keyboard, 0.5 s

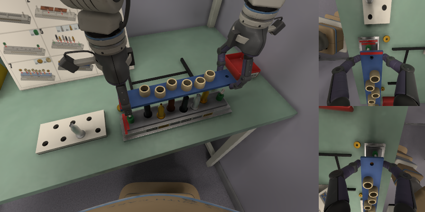R 186 296 306, 0 100 0, 28 0 -96, 48, tips 0 -33 146, 0 32 146. L -84 296 227, 0 100 0, -29 0 96, 48, tips 0 32 146, 0 -32 146. Base. Head 0 55. Camera 1281, 0 82 57, 100 0 0

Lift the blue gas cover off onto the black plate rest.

R> a22 f26 w70 x15 L> a21 f27 w70 x15
